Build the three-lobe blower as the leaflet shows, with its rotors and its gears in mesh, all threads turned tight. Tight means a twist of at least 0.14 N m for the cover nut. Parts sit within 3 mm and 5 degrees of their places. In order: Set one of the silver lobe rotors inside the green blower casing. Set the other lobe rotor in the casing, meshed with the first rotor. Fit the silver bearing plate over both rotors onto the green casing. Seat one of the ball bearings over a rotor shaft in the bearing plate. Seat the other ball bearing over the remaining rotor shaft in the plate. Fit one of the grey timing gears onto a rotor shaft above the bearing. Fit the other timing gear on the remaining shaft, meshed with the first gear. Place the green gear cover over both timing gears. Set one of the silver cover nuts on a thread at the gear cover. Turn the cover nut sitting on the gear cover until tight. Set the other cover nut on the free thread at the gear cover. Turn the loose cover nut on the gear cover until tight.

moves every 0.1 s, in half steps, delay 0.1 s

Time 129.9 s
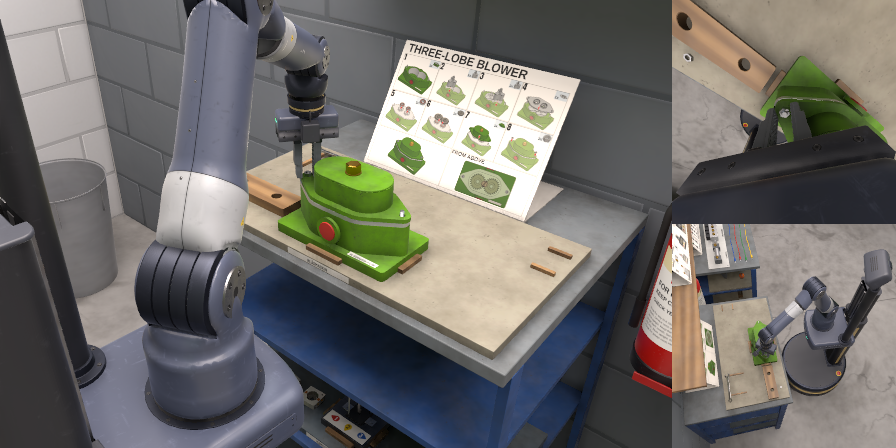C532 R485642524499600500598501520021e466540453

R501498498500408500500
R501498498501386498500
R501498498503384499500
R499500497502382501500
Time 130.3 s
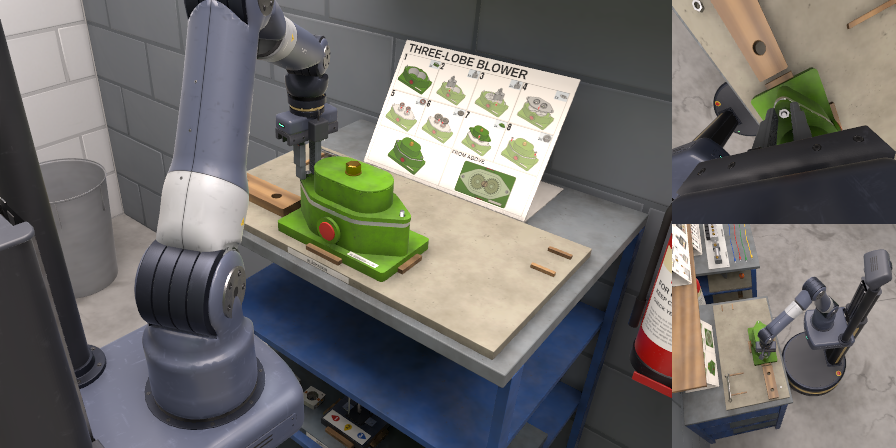C532 R485642524499600500564501577021e466540453

R501500498500384500500
R501498498501382498500
R501498498503384499500
R499498497503384499500
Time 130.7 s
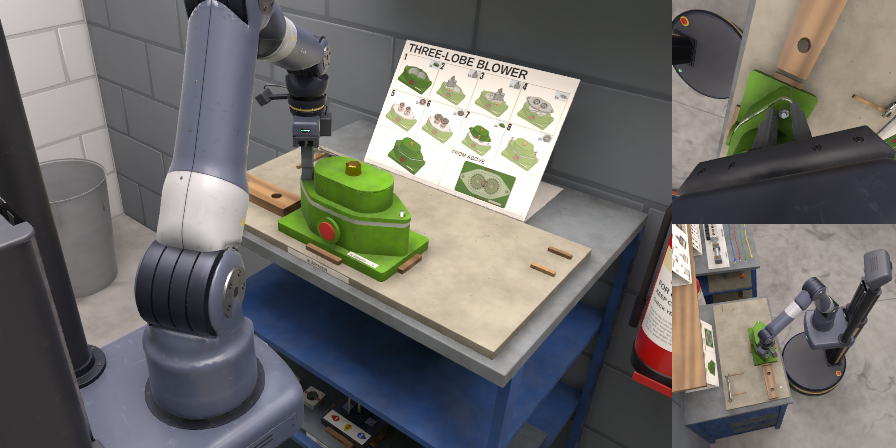C532 R485642524499600500481500598021e466540453

R499498497501384498500
R499498497501384498500
R501500498500384500500
R502500497500384500500
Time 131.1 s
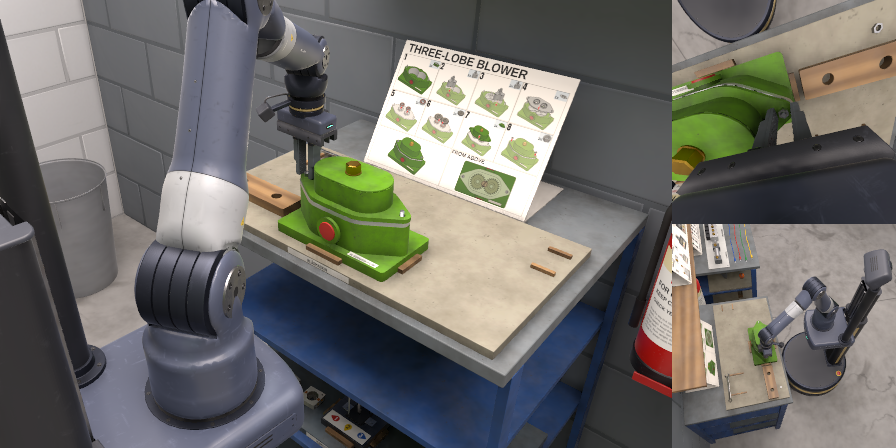C532 R485642524499600500419499558021e465540453

R501498498501384498500
R501498498503384499500
R499500497503382499500
R501500498501382498500
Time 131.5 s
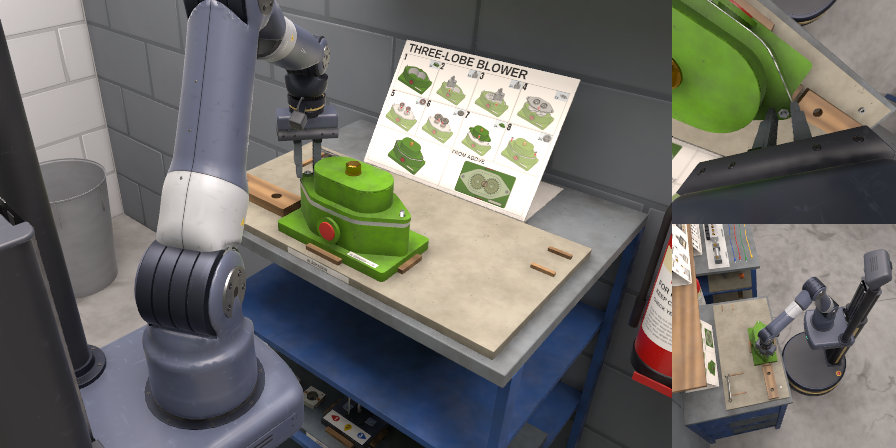C532 R485642524499600500406499465021e466540453

R501498498501384498500
R501498498500382500500
R500498496500382500500
R499500497501384498500
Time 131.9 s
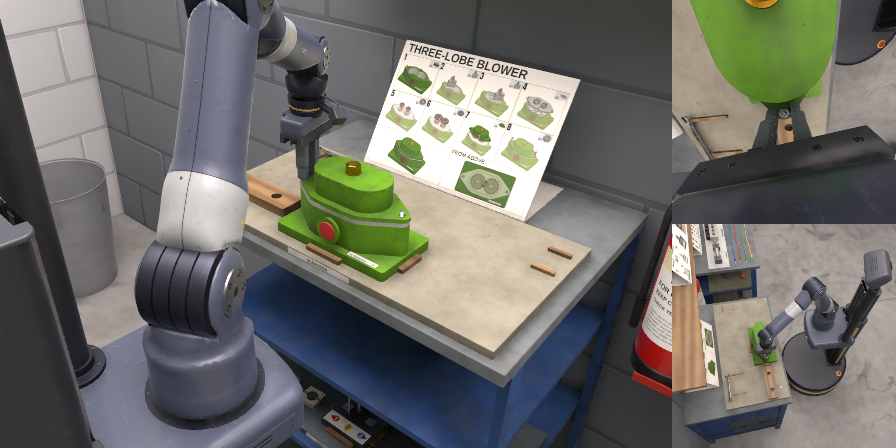C532 R485642524499600500457499410021e466540453

R499500497503382499500
R501498498503386499500
R503498499501392498479
R501498498500430500500
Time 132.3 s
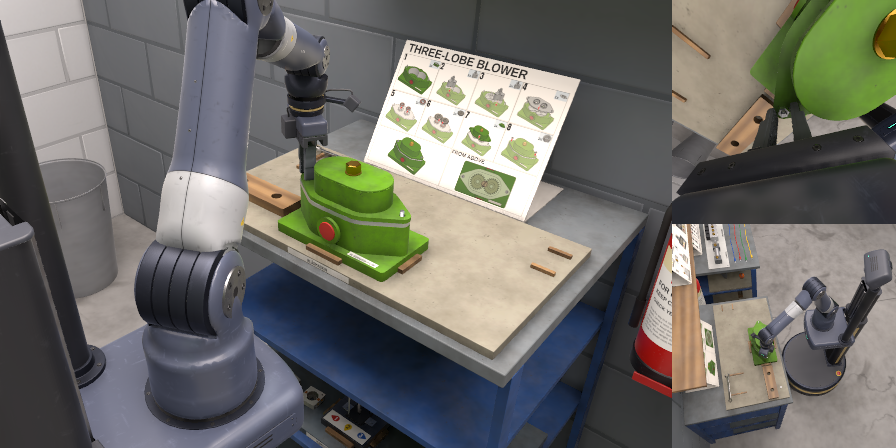C532 R485642524499600500540500408021e466540453

R499498497500474500500
hold
R499500497502508501500
R499500497500548500500
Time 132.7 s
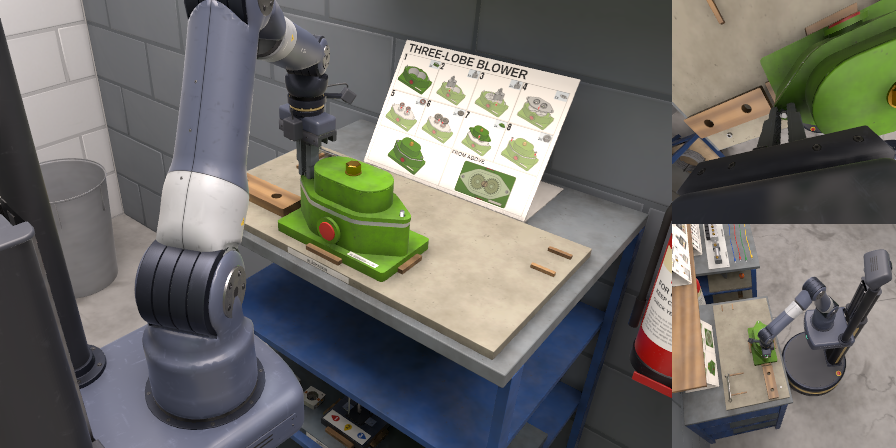C532 R485642524499600500567500426012e466540453

R499500497499588502500
R499500497499608502500
R499500497499610502500
R499500497499610502500
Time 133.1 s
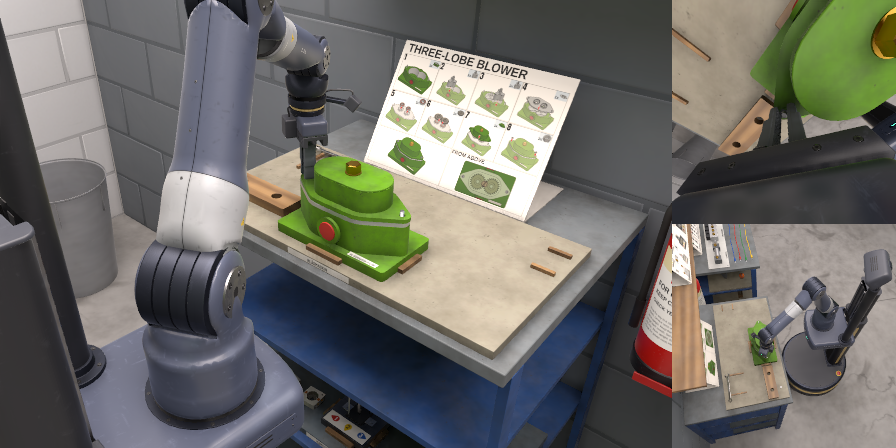C532 R485642524499600500508500400012e466540453

R499500497499612502500
R499500497499612502500
R499500497499612502500
R499500497499614502500
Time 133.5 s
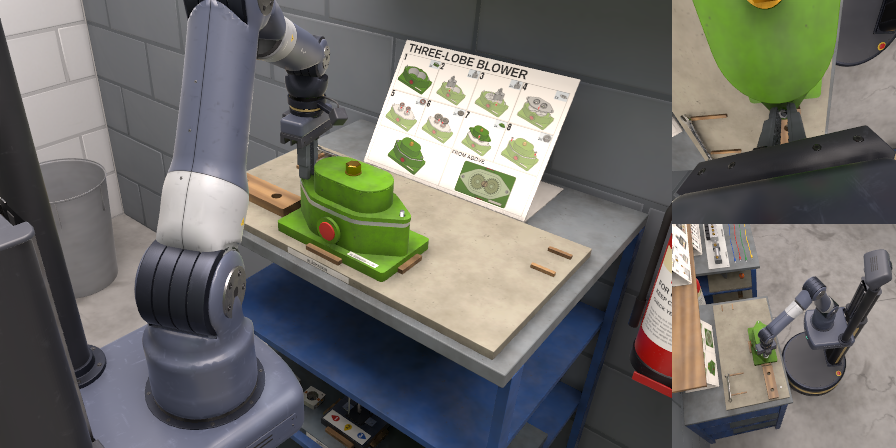C532 R485642524499600500431500427012e466540453

R499500497499612502500
R499500497499612502500
R499500497499612502500
R499500497499610502500
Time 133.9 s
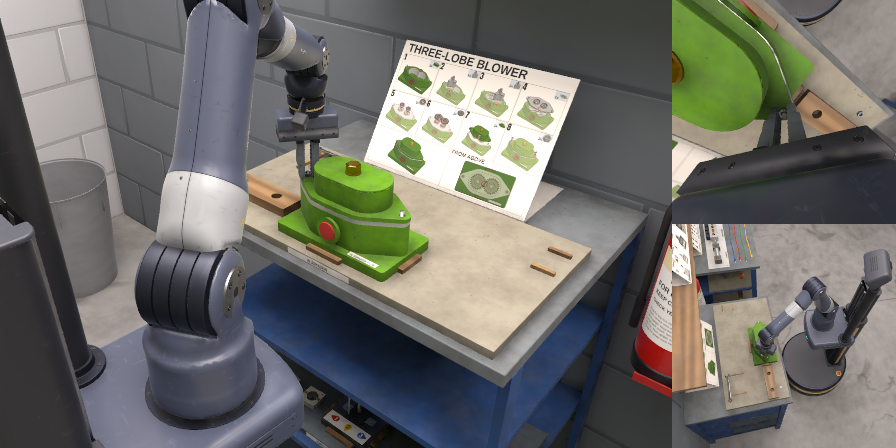C532 R485642524500600500400500502012e465540453

R499500497499612502500
R499500497501612503500
R499500497501614503500
R499500497501612503500
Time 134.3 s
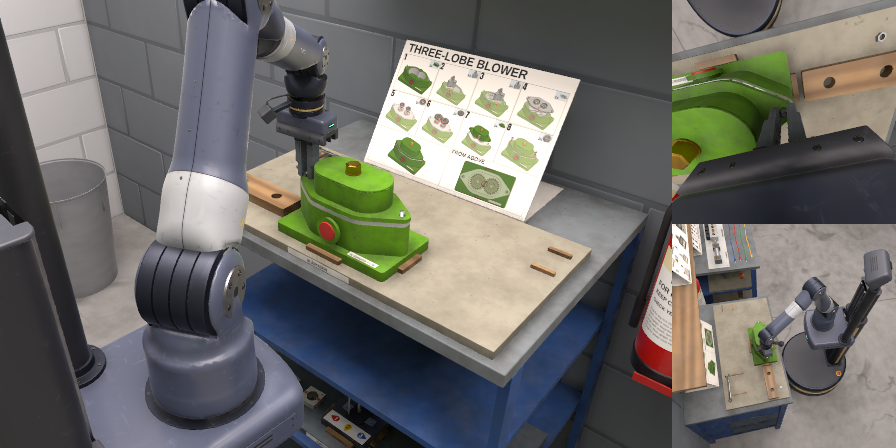C532 R485642524500600500434500575012e465540453

R499500497501614503500
R499500497501612503500
R499500497501610503500
R499500497501612503500
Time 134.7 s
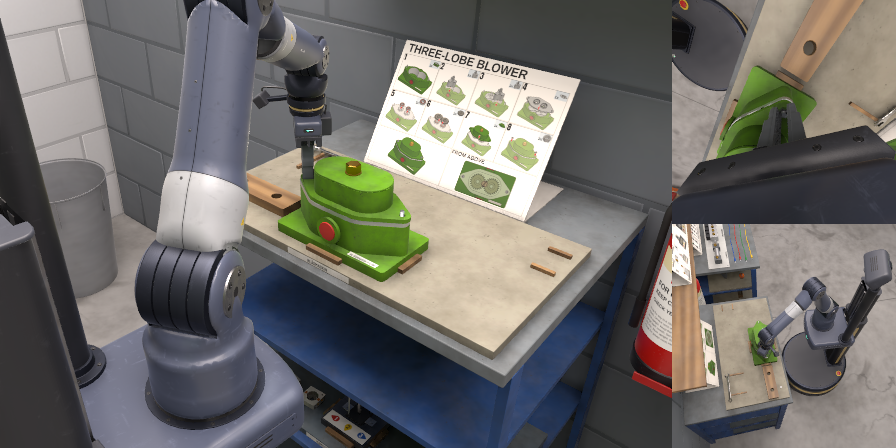C532 R485642524499600499512501599012e466540453

R499500497501612503500
R499500497499612502500
R499500497499612502500
R499500497499612502500
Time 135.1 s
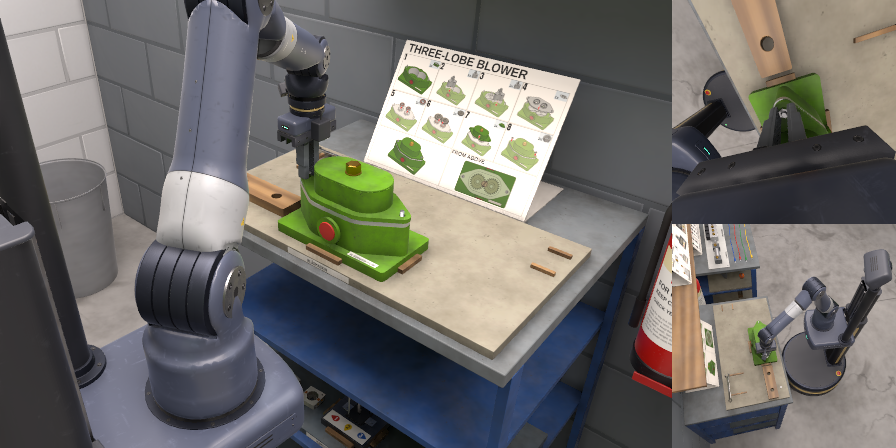C532 R485642524499600500582501558012e466540453

R499500497499604502500
R499500497499566502500
R499500497499524502500
hold
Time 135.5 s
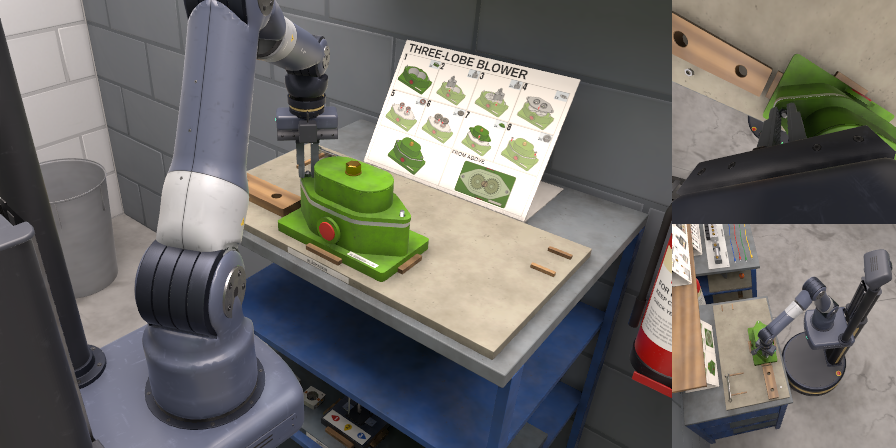C532 R485642524499600500600501504012e466540453

hold
R499500497500500500510
R499500497500500500509
hold
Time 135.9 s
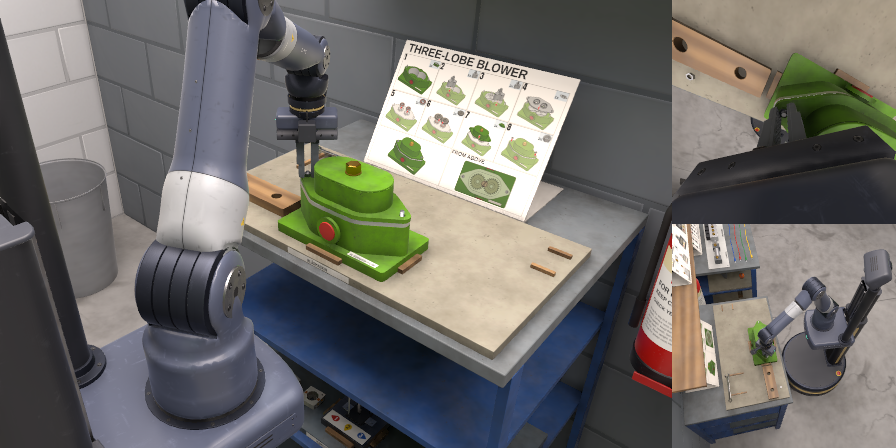C532 R485642524499600499600501502019e465540453

hold
R503500499502492501500
R503500499502452501500
R501500498501410498500
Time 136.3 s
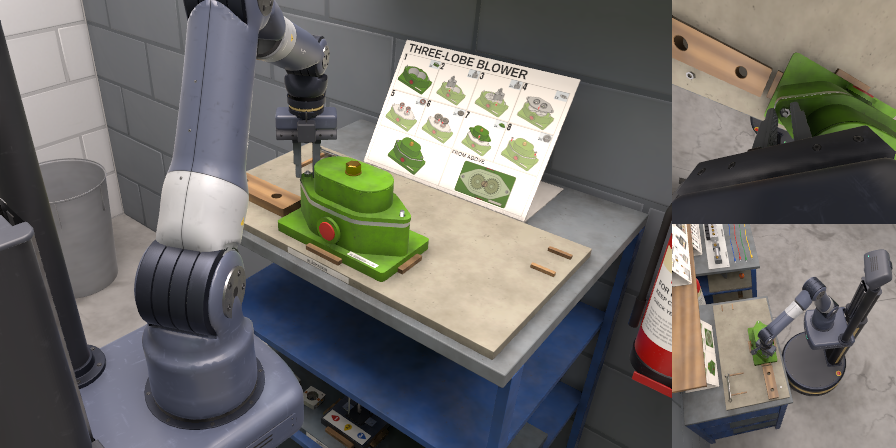C532 R485642524498600500600502508021e466540453

R501502498501388498500
R501500498502382501500
R500500500502384501500
R500500500503384499500
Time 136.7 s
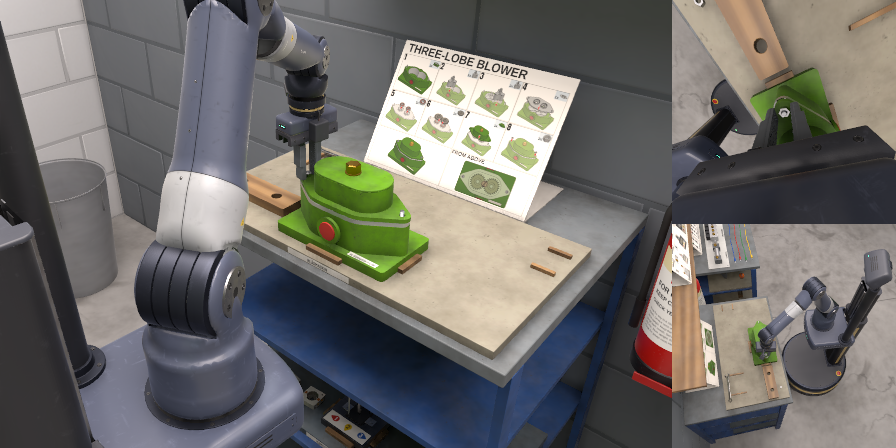C532 R485642524499600500570501571021e466540453

R498500499503382499500
R501500498501380498500
R502502497500380500500
R501500498500384500500
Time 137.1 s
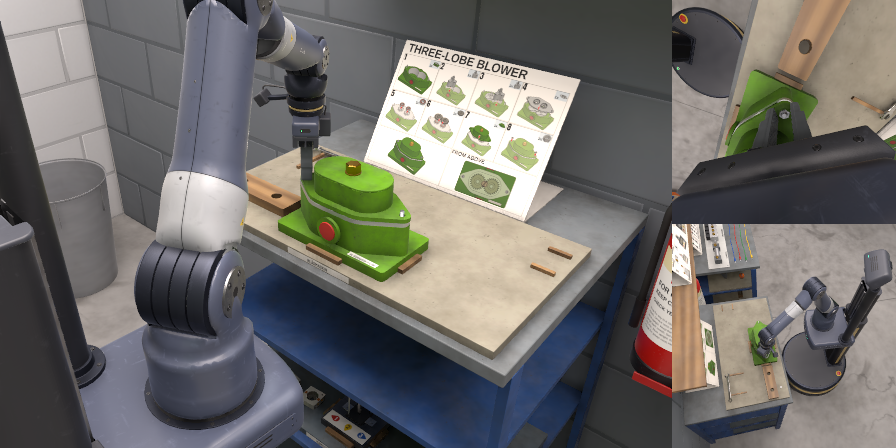C532 R485642524499600500479500598021e466540453

R503500499503384499500
R503500499503382499500
R501502498503384499500
R501502498501384498500
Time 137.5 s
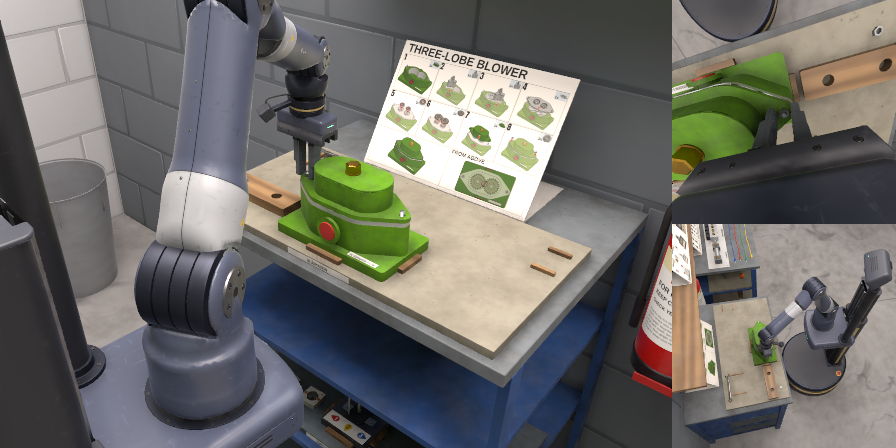C532 R485642524499600500412499548021e466540453

R503502499501382498500
R502500501502384501500
R500500500502382501500
R500500500503382499500
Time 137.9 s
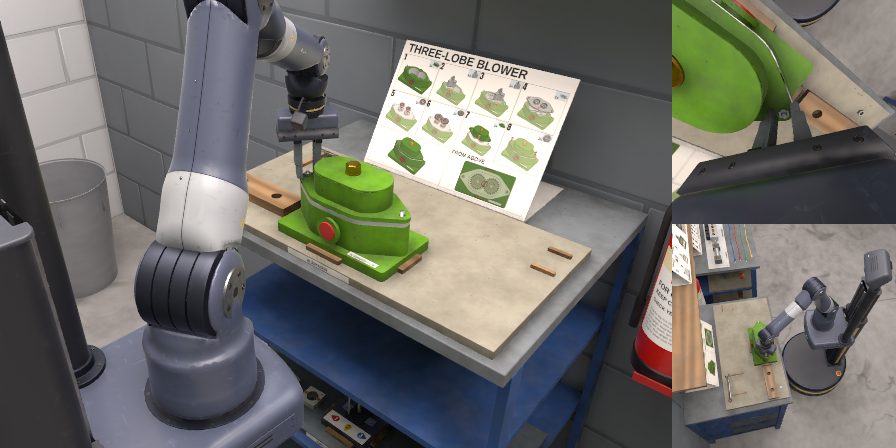C532 R485642524498600499407498463021e466540453

R499500497503384499500
R499500497501384498500
R501500498501382498500
R501500498500384500500
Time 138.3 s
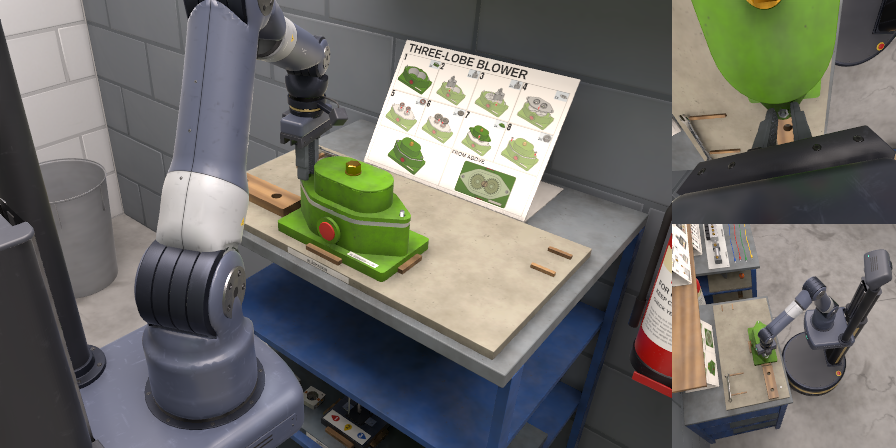C532 R485642524499600500459499409021e466540453

R503500499502382501500
R501500498503392499479
R502500497501430498500
R501502498500474500500
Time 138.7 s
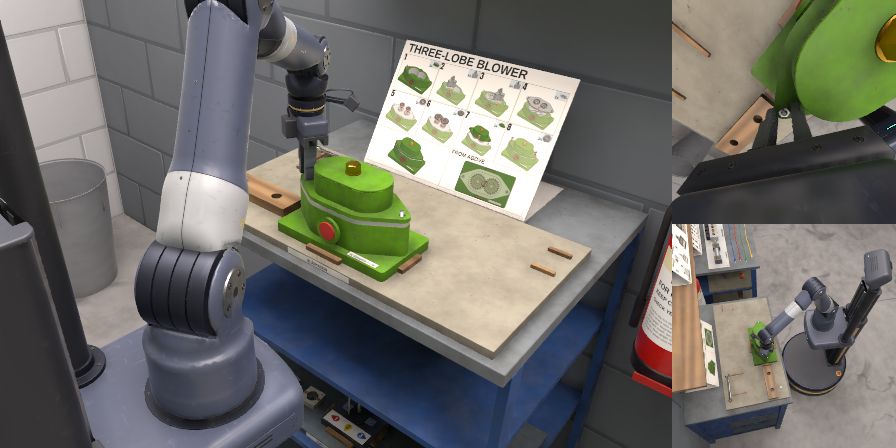C532 R485642524499600500547500412016e466540453

hold
R501500498502506501500
R501500498500532500500
R501502498500556500500
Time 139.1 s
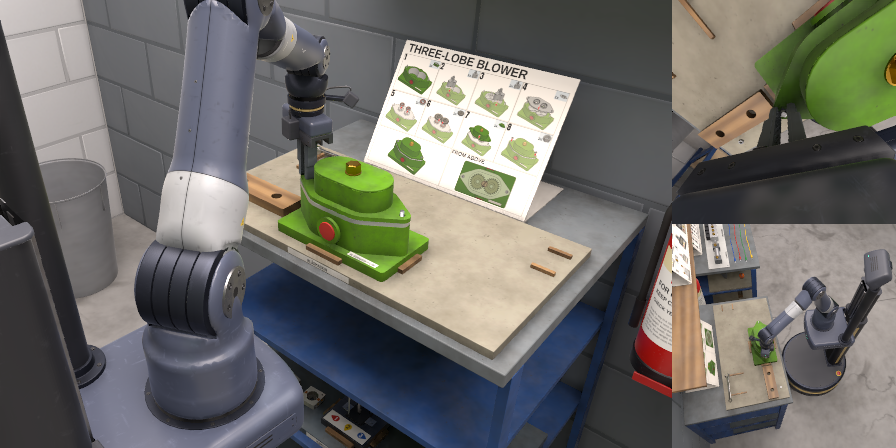C532 R485642524498600500548500412012e466540453

R501502498500544500500
hold
hold
hold
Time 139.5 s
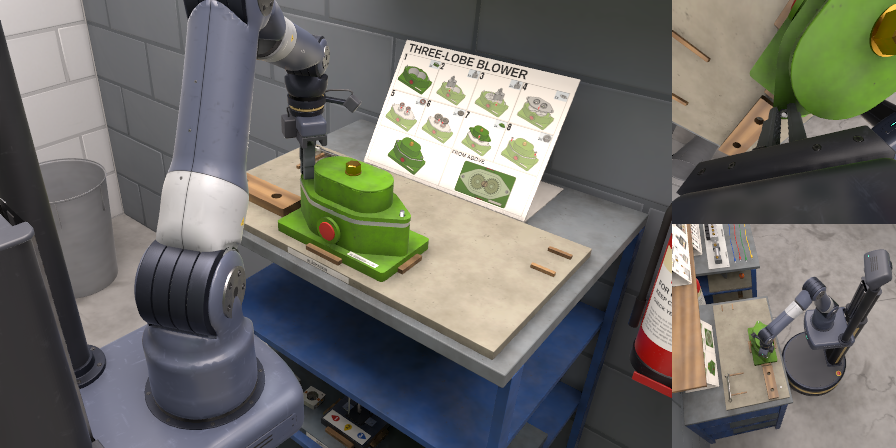C532 R485642524499600500527500404013e466540453

R501500498500504500510
R501500498502504501508
hold
hold
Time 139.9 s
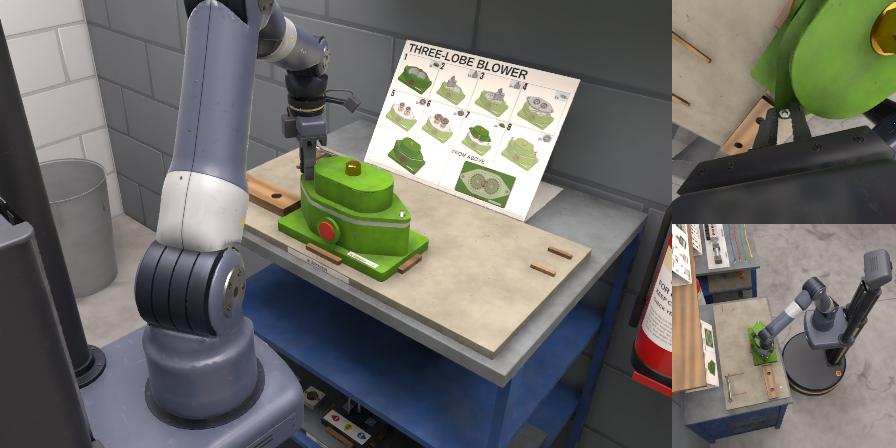C532 R485642524499600500525501403021e466540453

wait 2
R500488496
R497476498498498499500
R474472508500486500500
R449482519500472500500
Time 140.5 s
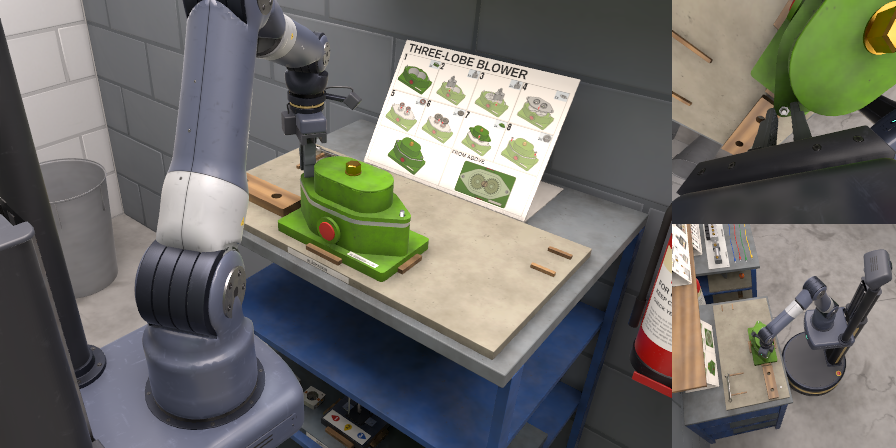C532 R485640524499600500526500403021e465540452

R429506530500462500500
R416530536500454500500
R412542538502452501500
R412544538502452501500
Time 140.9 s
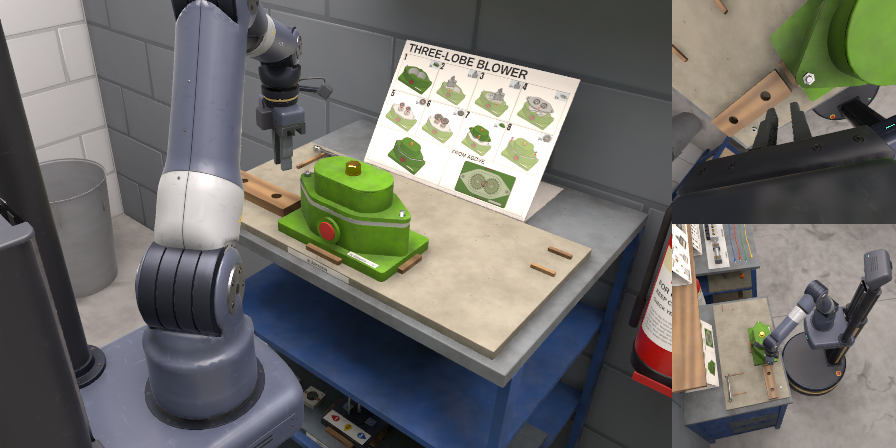C532 R468642531499600499555500416021e458543459

R410544537502452501500
R413542537502456501500
R421542535502460501500
R432540529502464501500
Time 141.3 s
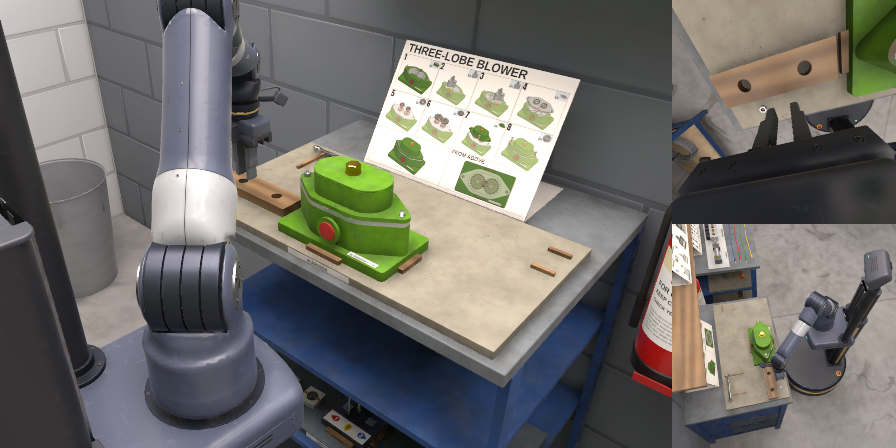C532 R449652540499600499580501440021e451550468

R457534518502478501500
R484526507502492501500
R498516499
R500504496500500500500
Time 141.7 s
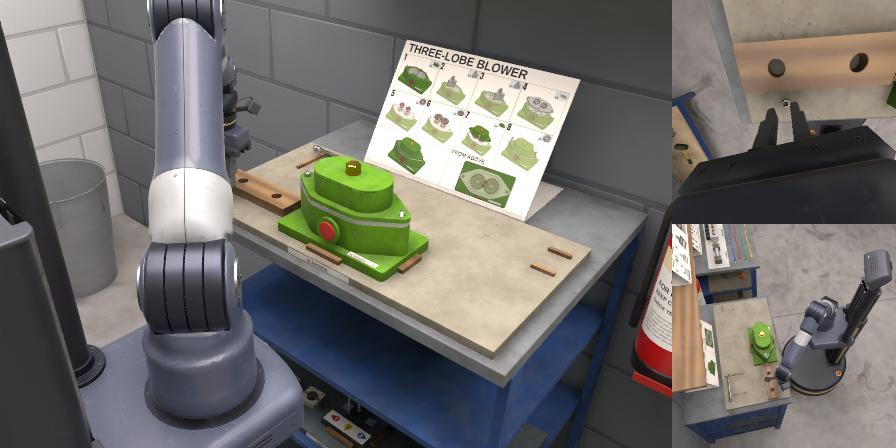C532 R441659544499600500588501452021e448553472

R501498498
R501498498
hold
hold
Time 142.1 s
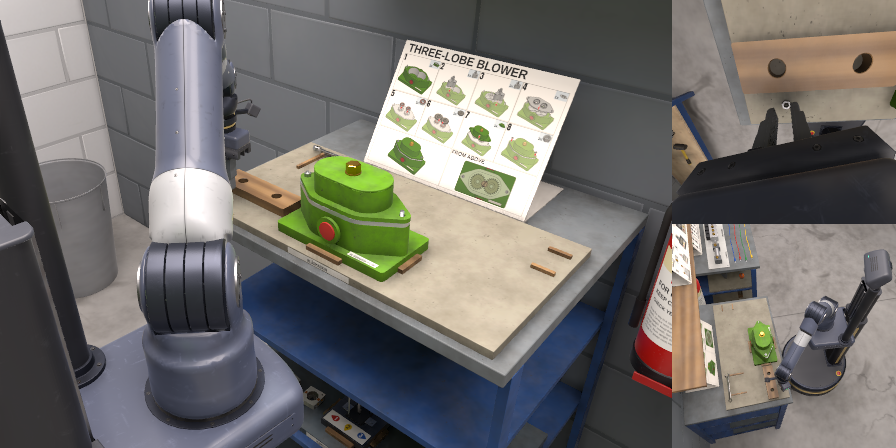C532 R441660544499600500588501452021e448554472

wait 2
R502506497
R501514494501502498500
R501522494
R500524496501502498500
